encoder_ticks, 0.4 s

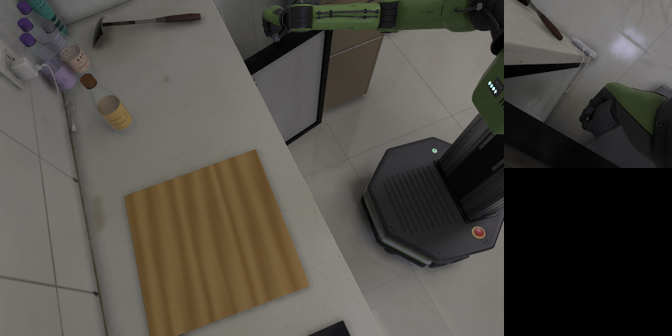R joints 17 48 88 -84 64, 508 -585 334, 9 -24 -97, 33 -91 25, 0, tips 15 42 123, 24 50 125, 6 52 125, -10 42 60. Torso joints 504. Base. Camera 689 340 1254, 0 -43 -90, -97 23 -11
2241,2592,3055,1090,2781,0,15,42,123,24,50,125,6,52,125,-10,42,60,504,0,0,2048

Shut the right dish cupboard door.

2230,2592,3068,1086,2788,0,16,44,123,24,49,125,6,51,125,-10,41,60,504,0,0,2048
